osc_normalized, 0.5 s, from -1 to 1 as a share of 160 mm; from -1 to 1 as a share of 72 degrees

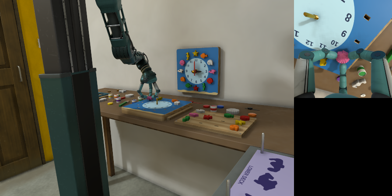R 84 401 46, 0 0 -100, -94 33 0, 31, tips 0 -25 136, 20 12 136, -19 11 136. Base. Camera 524 -734 325, -36 90 -22, 93 36 -6

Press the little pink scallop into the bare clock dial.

[0.006, 0.000, -0.036, 0.000, 0.000, 0.000, 0.78, 0.000, 0.000, 0.000, 0.000, 0.000, 0.000, 0.000, 0.000, 0.000, 0.000, 0.000, 0.000]
